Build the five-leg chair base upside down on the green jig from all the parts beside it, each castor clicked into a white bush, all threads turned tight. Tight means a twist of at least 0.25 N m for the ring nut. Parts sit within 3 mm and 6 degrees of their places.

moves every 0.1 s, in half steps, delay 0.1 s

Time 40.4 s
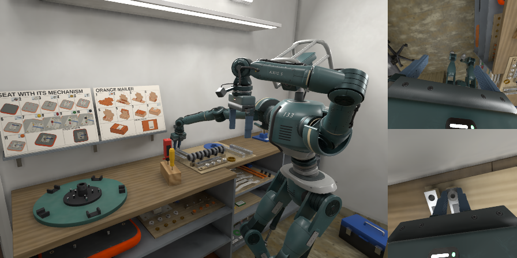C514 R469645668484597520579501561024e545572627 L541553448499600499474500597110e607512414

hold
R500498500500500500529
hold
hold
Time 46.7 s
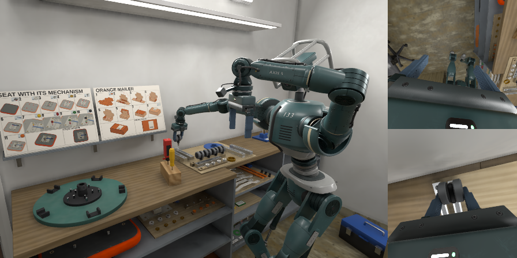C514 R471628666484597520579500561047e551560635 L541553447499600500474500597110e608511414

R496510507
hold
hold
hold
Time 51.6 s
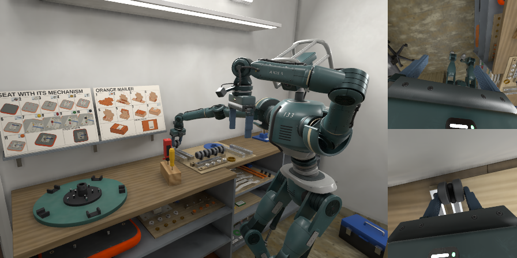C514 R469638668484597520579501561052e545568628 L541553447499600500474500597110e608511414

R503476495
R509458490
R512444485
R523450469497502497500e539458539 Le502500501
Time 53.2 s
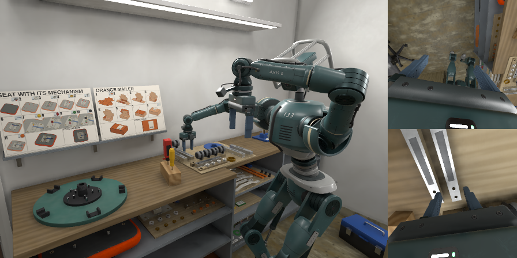C514 R492638639500600500579500561052e563560644 L542553447499600500474500597110e608511414

hold
R501514502500498500491
R501530502
R501542502500498500500
R502546501
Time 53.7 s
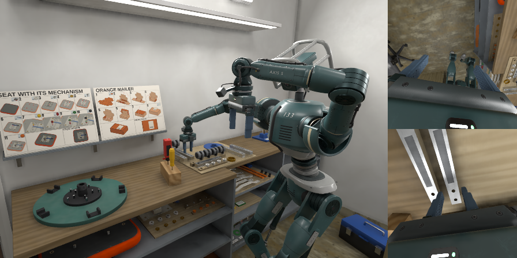C514 R492643639500600500579500562043e562561644 L542553447499600500474500597110e608511414

R500542500
R500532500
R500516500
hold
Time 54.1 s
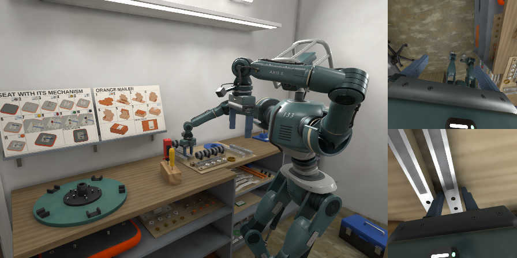C514 R492651639500600500578500562043e560563642 L541553447499600500474500597110e608511414

hold
R500500500500498500460
R500500500500498500460
R500500500500500500461
hold
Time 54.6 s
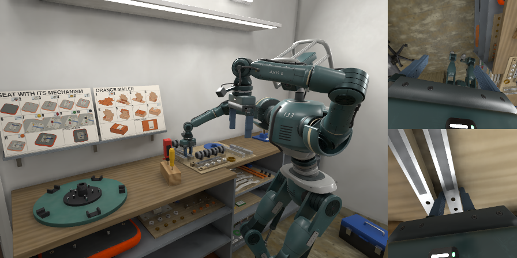C514 R492651639500600500578500563030e560563642 L542553447499600500474500597110e608511414

R500498500
R500484500
R500468500
R499446498
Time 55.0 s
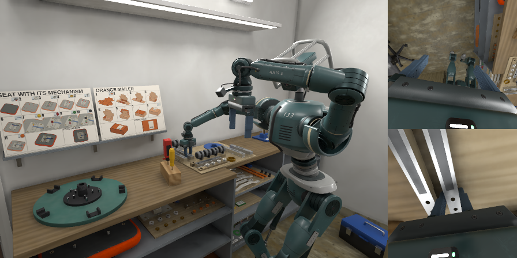C514 R492650639501600499578500563030e560563642 L541553448499600500474500597110e608511414

R501430496
R506420491
R515420481
R526428457501498502500
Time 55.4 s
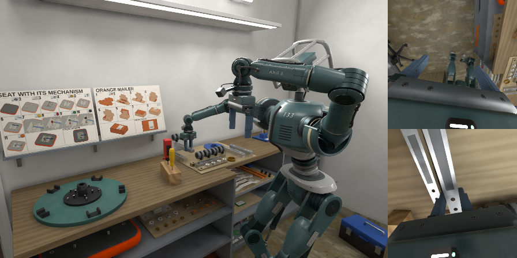C514 R493636638501600499578500562030e565560645 L541553448499600500474500597110e608511414

R533436438502494501500
R525432428500484500500
R507426427500474500500e491482494
R490420429500466500500e475476485
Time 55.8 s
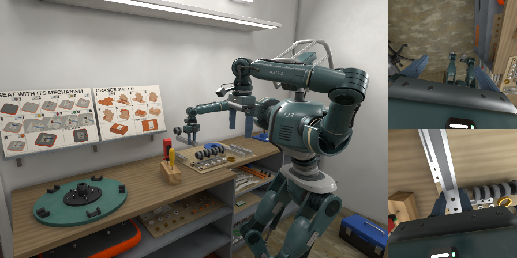C514 R499621626500600500574500567030e570559648 L542553448499600500474500597110e608511414

R481416431500464500500e464470478
R478416434502464501500
R477416438501462502500
R479418439499464502500
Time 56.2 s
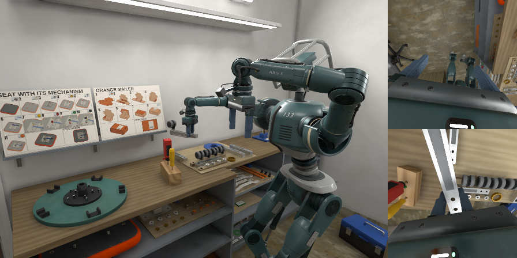C514 R496603611501600500554500584030e563553644 L541553447499600500474500597110e608511414

R480424443500468500500
R484442457502476501500
R491462473501484502500
R495482488
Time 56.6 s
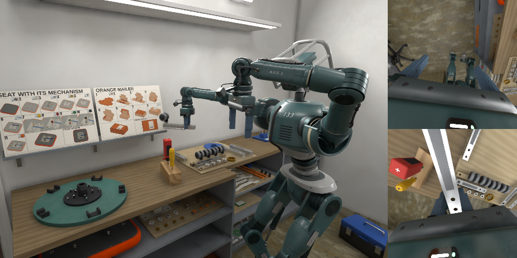C514 R491587599501600500532500595030e555546637 L541553447499600500474500597110e608511414

R497492497499498502500
hold
hold
R500498500501500504500 B501500500
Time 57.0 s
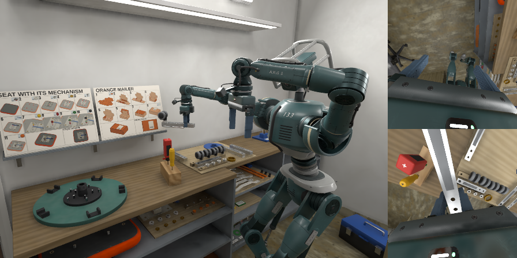C514 R491585597501600500529500596030e554545636 L541553448499600500474500597110e608511414

B504502500
B510504500
B517507500
B524510500
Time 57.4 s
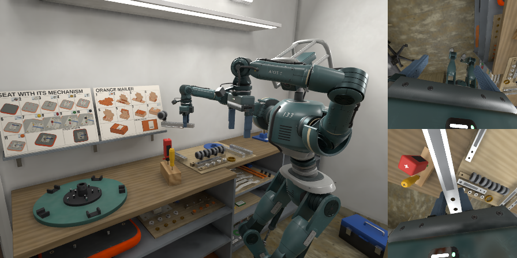C514 R489585596500600500529500596030e552546635 L540553446499600499474500597110e606511412

B531512500
B537514500
B544517500
B549520500
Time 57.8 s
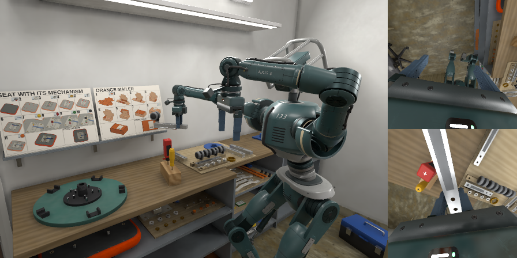C514 R478585588500600500529500596030e541546626 L529553438499600499474500597110e595511404

B552521499
B556522499
B560523500
B562525500
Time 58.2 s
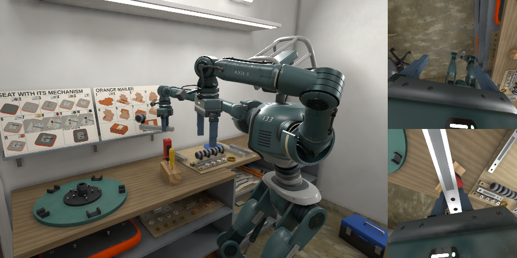C514 R458585573500600500529500596030e521545611 L509553423499600499474500597110e575511389

B563526500
B564526500
B565525500
B565525499
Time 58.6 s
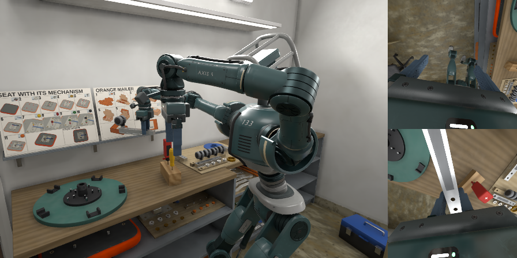C514 R434585555500600500529500596030e497546593 L484553405499600500474500597110e550511371

B563525499
B561524500
B558523500
B555522500
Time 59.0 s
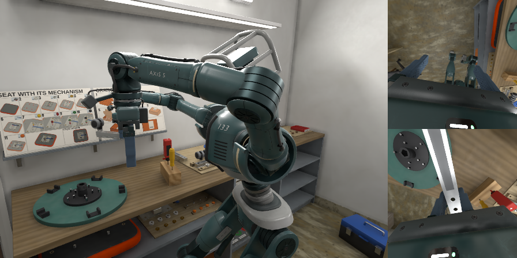C514 R410585537500600500529500596030e473546575 L460553387499600500475500597110e526511353

B549520500
B544517500
B539515499
B533513499
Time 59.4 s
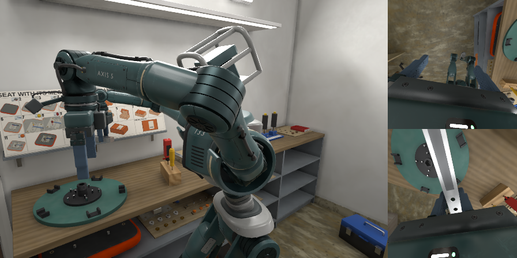C514 R390585522500600500529500596030e453545561 L440553372499600500475500597110e506511339

B527511500
B520508500
B513505500
B506503500
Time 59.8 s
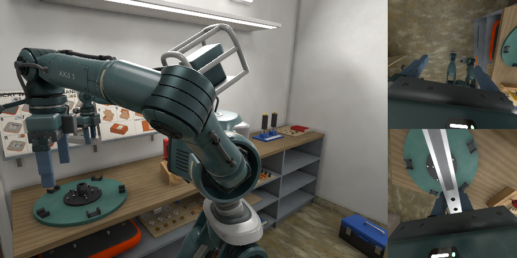C514 R379585515500600500529500596030e443545553 L429553364500600500475500597110e496511331

hold
hold
hold
hold
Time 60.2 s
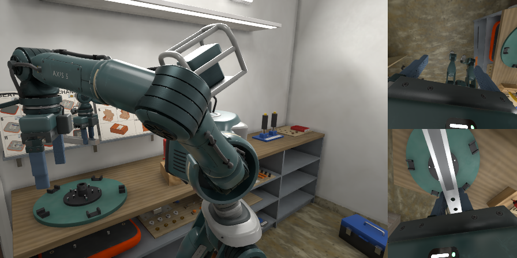C514 R379585514500600500529500596030e442546552 L428553363499600500475500597110e494511329

R500498500
hold
hold
R491510494501494502500
R481526487501486502500
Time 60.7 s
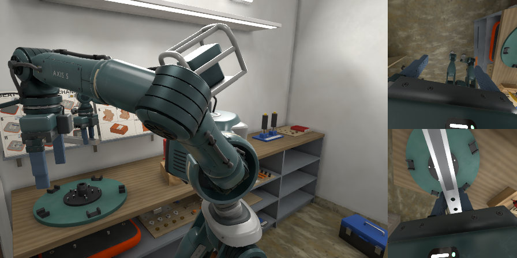C514 R378585514500600500529500596030e441546552 L428553364499600500475500597110e494511330

R464550478500474500500
R450568468499464502500
R441578464501458502500
R439580463501456504500
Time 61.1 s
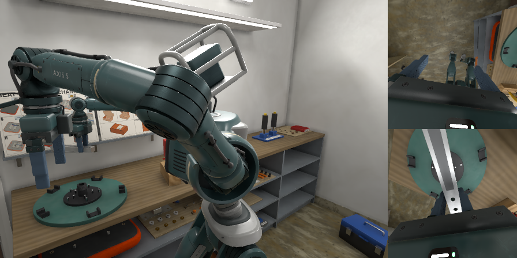C514 R371596509501600500511500599030e436548547 L428553364499600500475500597110e494511329

R440580462501458504500
R439582463499458504500e452526438
R439580465499460502500
R439578472501468504500
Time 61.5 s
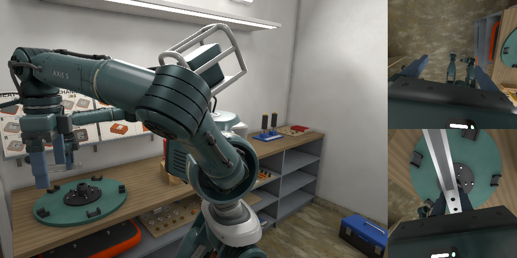C514 R358614501500600500478500598030e425553534 L428553364499600499475500597110e494511329

R446566494501500504500
R457552524499534504500
R476532545499558504500
R496518555499568504500
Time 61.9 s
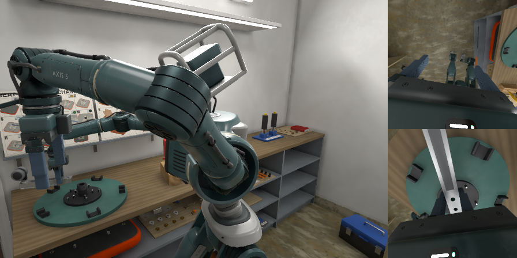C514 R347630500500600501477499597030e418562520 L428553363499600500475500597110e494511329

R507522551499566504500
R512534540499554502500e507510522
R507540520499528502500e503512505 Le500500500
R500534506499508502500
